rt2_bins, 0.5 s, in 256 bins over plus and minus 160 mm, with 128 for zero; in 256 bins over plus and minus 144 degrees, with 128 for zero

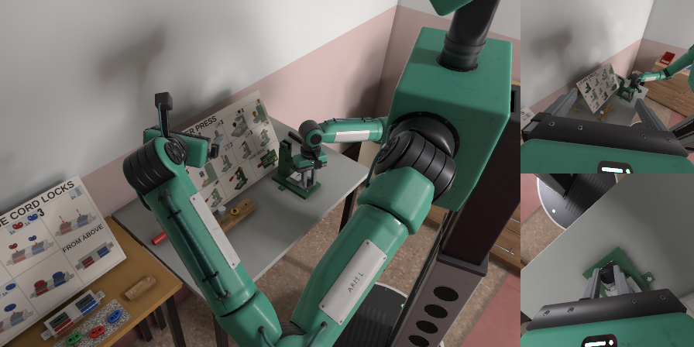R 382 -175 42, -8 8 -99, 71 70 0, 24. L 500 330 570, 26 -88 -39, -97 -24 -10, 110. Base. Camera 96 883 1081, 30 -67 -68, -91 -42 1

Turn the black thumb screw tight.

0 131 129 128 128 128 78 219 128 128 128 128 128 128 0 128 128 128
